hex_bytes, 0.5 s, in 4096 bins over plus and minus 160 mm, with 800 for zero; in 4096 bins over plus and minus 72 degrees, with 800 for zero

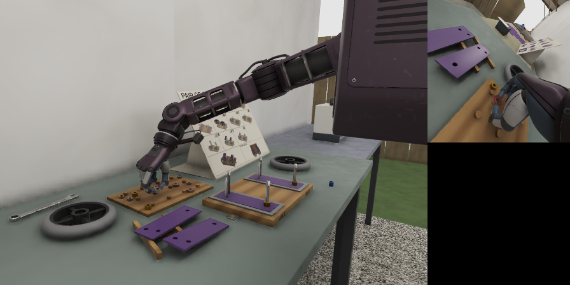R -141 275 694, 0 100 0, -56 0 -83, 8, tips 15 24 90, 15 53 91, 6 38 54, -8 34 49, -18 35 44. Base. Camera 307, 0 21 98, 100 -1 0

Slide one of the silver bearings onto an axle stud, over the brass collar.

9245F8482804803808FFF800800800800800800800800800800800800800800800800800800
